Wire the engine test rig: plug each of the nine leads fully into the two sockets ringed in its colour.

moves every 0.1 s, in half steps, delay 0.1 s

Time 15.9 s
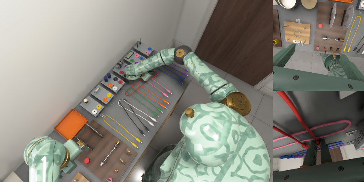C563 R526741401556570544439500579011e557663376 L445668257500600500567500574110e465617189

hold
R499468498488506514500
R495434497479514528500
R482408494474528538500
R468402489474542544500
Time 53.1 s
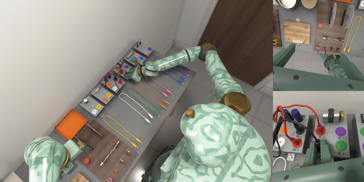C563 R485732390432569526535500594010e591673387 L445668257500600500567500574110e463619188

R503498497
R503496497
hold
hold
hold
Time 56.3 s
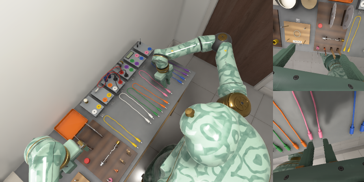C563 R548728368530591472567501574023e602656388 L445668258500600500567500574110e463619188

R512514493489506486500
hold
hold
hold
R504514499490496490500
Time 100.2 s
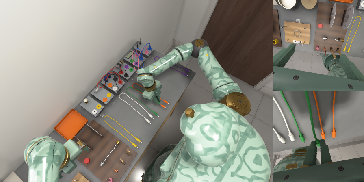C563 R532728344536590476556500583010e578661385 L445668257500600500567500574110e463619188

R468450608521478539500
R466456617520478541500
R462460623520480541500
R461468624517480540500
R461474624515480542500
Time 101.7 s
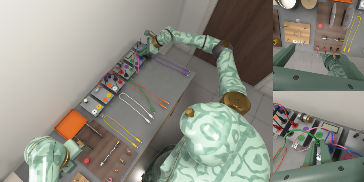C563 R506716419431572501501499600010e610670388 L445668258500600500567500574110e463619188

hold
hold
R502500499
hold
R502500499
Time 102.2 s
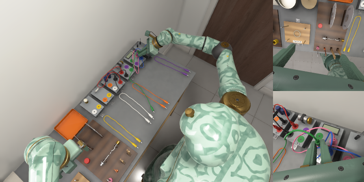C563 R505717419429571501501500600010e610671388 L445668258500600500567500574110e463619188

hold
R502500499
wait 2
R474498500501500502500
R450500499
R446508500
R456516502
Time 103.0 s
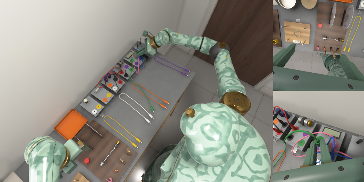C563 R500717419429570501501500600010e605671388 L445668258500600500567500574110e463619188

R474528500
R490536498
R499532498
R500524500
R500518500
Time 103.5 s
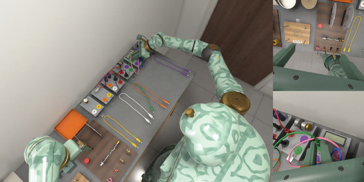C563 R493725420429570501501500600010e598675388 L445668258500600500567500574110e463619188

R500514500
R502512499
R502514499
R500514500
hold
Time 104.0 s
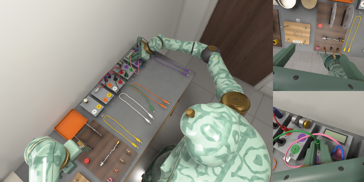C563 R494729420429570501501500600010e597677387 L445668257500600500567500574110e463619188

hold
R500508500
R500514500
R500524500
R500532500
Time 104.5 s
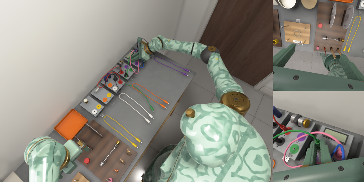C563 R494730420428570501501500600010e597678387 L445668257500600500567500574110e463619188

R500530500
hold
R499510498
R499498498e495484504
R499496498
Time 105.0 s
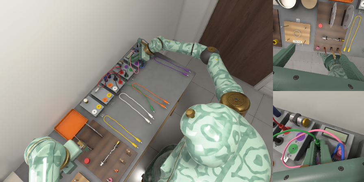C563 R494731420428570501501500600011e597679387 L445668257500600500567500574110e463619188

hold
hold
R499496498500500500510
R499496498500500500509
hold
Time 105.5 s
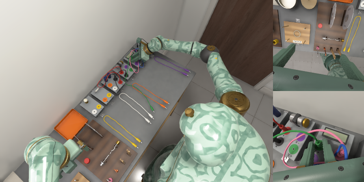C563 R493730420429571501501500600020e596677387 L445668258500600500567500574110e463619188

R503500500
R510490500
R522474498
R536460497501502492504
R550452496500510477500
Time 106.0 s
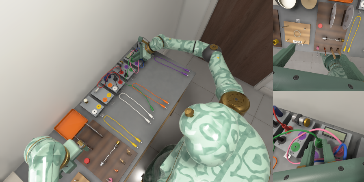C563 R496727419430571501501500600019e599676388 L445668258500600500567500574110e463619188

R568452492497516464500
R588458485496518457500
R607468480494520454500
R621480475492520452500
R630494470490520452500
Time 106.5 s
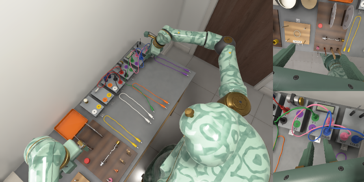C563 R519716416459591507517500599023e609662388 L445668258500600500567500574110e463619188

R637504467488520453500
R639514465487520452500
R635522463484518451500
R628528464482518453500e531490491
R619532466482520455500e521498494
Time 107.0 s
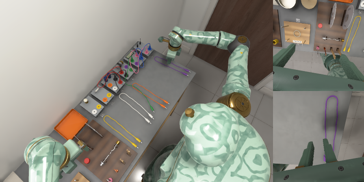C563 R556720407502600499534500594023e623657385 L445668258500600500567500574110e463619188

R603534469481520454500e504504499
R586538472479520455500e488506504
R562534478480518459500e473502508
R540528486482514468500
R519518492489508480500
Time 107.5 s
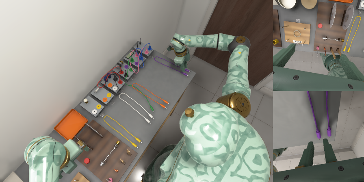C563 R579729400537590478551500586023e623658385 L445668258500600500567500574110e463619188

hold
R502500499499500498500
hold
hold
hold
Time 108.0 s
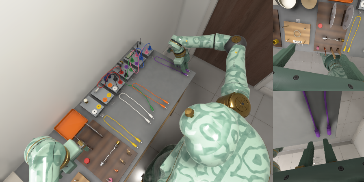C563 R580731399542587474553500585023e620658386 L445668258500600500567500574110e463619188

R506512495493502488500
R511526494484502474500
R507536497482504471500e435528511
R504536499483504473500
R503530497489502483500
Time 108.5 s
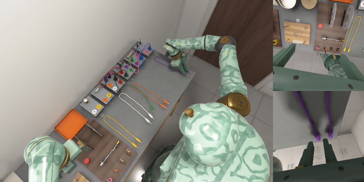C563 R581737398556575464554500584023e610661388 L445668258500600500567500574110e463619188

R502520499
R502510499
hold
hold
R502502499500498500476
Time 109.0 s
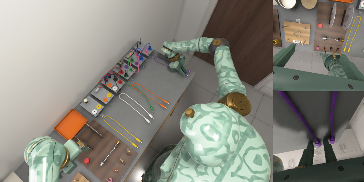C563 R582741398559571461555500584024e603665388 L445668257500600500567500574110e463619188

hold
hold
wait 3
R497484500506506511500
R490466500515510522500
R473450498521514529500
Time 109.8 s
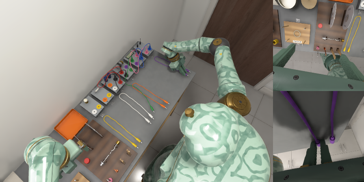C563 R581740398557573462556500583010e606664388 L445668258500600500567500574110e463619188

R452440495525516534500
R430438492528516534500
R413442493528518534500
R397446493529518533500
R384450490531518532500
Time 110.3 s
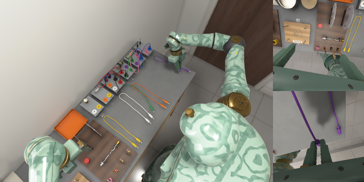C563 R566725397527593476567499574010e619659386 L445668258500600500567500574110e463619188

R375456488532516531500
R368462488532516531500
R364468491535518531500
R366474492537518530500
R370482492537516527500
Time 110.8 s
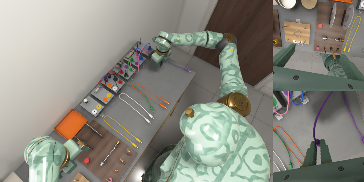C563 R528712394495600508580499560010e602656388 L445668258500600500567500574110e463619188

R375490495537516527500
R385498497540516527500
R398506500540518524500
R417518505540518521500e421504481
R435526509542516520500e428496478
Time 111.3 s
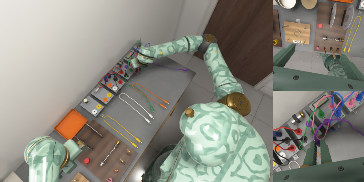C563 R499711393478589540588500548010e583657386 L445668258500600500567500574110e463619188

R459526510537512517500e445492480
R479524509527510511500e461490483
R492516506515506506500
hold
hold
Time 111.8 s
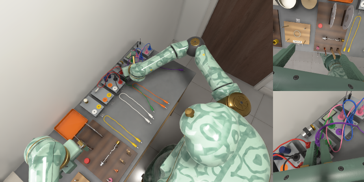C563 R488717395473571565593501537010e569656382 L445668258500600500567500574110e463619188

hold
hold
R493500523e495488497
R485502548502500499500e495492497
R482508551e493508498
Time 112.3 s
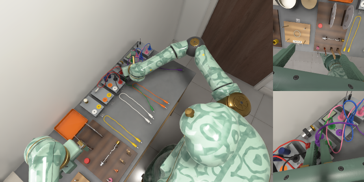C563 R487717399474571566593500537010e568655381 L445668257500600500567500574110e463619188

R487516541
R492530525
R498540510
R500540503
R503530500e493508498
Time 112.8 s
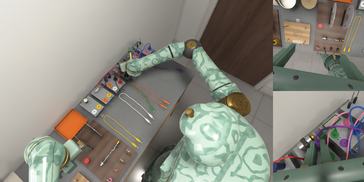C563 R485724407474571566593500537010e567660381 L445668258500600500567500574110e463619188

R507514499e499494498
R513502497e507488502
R517498499e511490504
R516500500
R510500500
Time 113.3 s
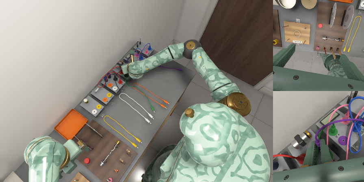C563 R487728407473570566593500538010e567659381 L445668258500600500567500574110e463619188

R504500499
R490496500
R480496501
R484502500
R496512498
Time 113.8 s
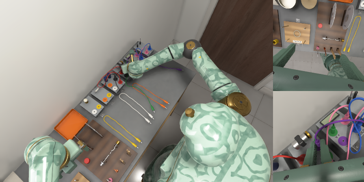C563 R485728407474571566593500537010e566660380 L445668258500600500567500574110e463619188

R502518499
R503526500
R503530500
R504532502
R503530503499500498500
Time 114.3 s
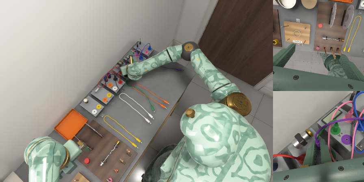C563 R485731407473570567593500537010e565662380 L445667257500600500567500574110e463619188

R504524502
R503512503
R501500502
R503498500
hold
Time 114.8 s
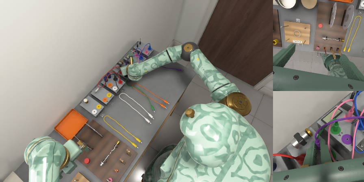C563 R485731407473570567593500537010e565663380 L445668258500600500567500574110e463619188

R503498500
hold
R503498500500500500510
hold
hold
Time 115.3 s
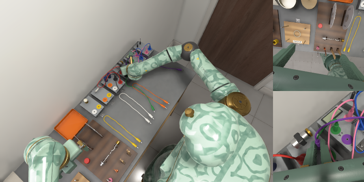C563 R485731407473570566593500538012e565662380 L445668258500600500567500574110e463619188

hold
R500496497
R504482486
R511468473
R519466457
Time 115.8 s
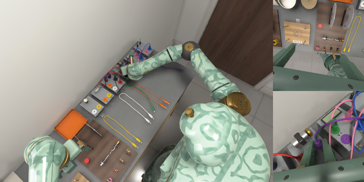C563 R485730406473570566593500538020e566661381 L445668258500600500567500574110e463619188

R521472447
R515484465
R506494488
hold
hold
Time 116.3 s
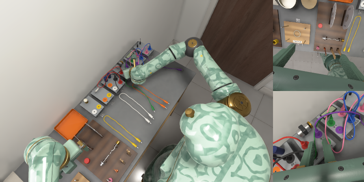C563 R489724397473570566593500538020e567656381 L445668258500600500567500574110e463619188

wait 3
R499498498
hold
R500498500
hold
hold
R514480489487490493504
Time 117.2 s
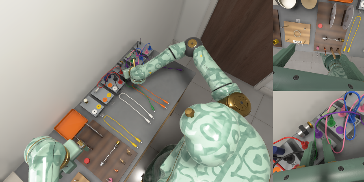C563 R489724397473570566593500538020e567656381 L445668258500600500567500574110e463619188

R529462479474480487500
R552458481466474484500e577464523
R570466488464470480500
R586476495464468478500
R601486504464468475500
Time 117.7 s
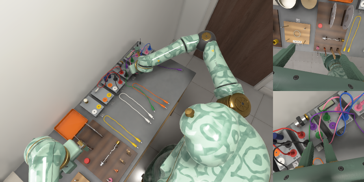C563 R499716393473586544584499554024e583649385 L445668258500600500567500574110e463619188

R612496512466468471500
R619504517468470469500
R623512522471470470500
R625518525471468467500
R622524528474468464500
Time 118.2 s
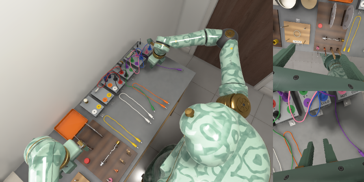C563 R529716397489599510565500576024e607649387 L445668258500600500567500574110e463619188

R617530527476470463500
R608532526480470462500e510508500
R601534524481470461500e500518503
R589536521485468458500e484518505
R569534516486470460500e465516508
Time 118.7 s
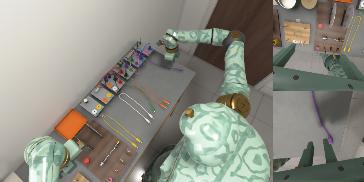C563 R559724404522597490540500592024e614652386 L445668258500600500567500574110e463619188

R546528509490476465500e464514506
R527520504494480474500e468516505
R513510500497488484500e480514503
R504502499e493504501
Re497496500
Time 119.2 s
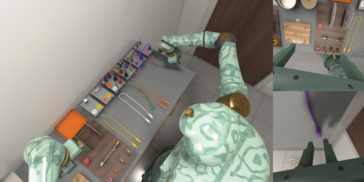C563 R570730407549587490520500598024e606656388 L445668258500600500567500574110e463619188

hold
hold
R510514500497502487500
R517530502496502473500e451524503
R514538502495502468500e438538503
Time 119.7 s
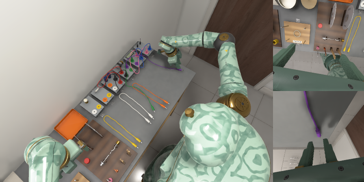C563 R571732407553584489520500598024e604656388 L445668257500600500567500574110e463619188

R507538499493502469500
R504532499497502480500
R502520499
R502510499
hold
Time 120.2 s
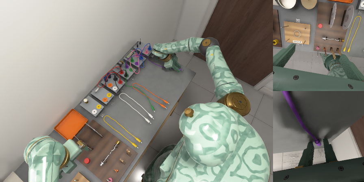C563 R573741407569570484522500598024e591664388 L445668258500600500567500574110e463619188

hold
R500502500500500503476
hold
hold
R500502497500498500500
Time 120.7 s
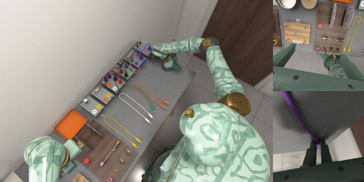C563 R573741407569571485522500598011e591664388 L445668258500600500567500574110e463619188

hold
hold
hold
R499486498502506512500
R494468499504512525500
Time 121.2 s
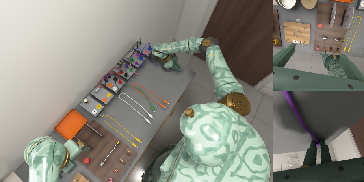C563 R573741407569571485521499598010e591664388 L445668258500600500567500574110e463619188

R483450498508516535500
R469440497513518541500
R455438495515518542500
R441442494515518542500
R430446492515520542500
